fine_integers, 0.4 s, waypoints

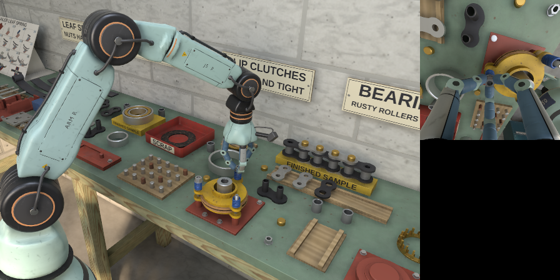R 443 -225 111, 0 0 -100, -96 27 0, 12, tips 0 -15 147, 12 7 147, -12 6 146. Base. Camera -337 -685 707, 71 51 -49, 59 -81 0
44325,-22471,11149,19027,-24997,10,1206,0,-1487,14650,1176,731,14658,-1207,575,14649,0,0,0

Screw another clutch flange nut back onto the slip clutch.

44368,-22498,11172,27645,-14810,87,2713,0,-2352,14670,1916,1099,14696,-1921,1076,14695,0,-3,0
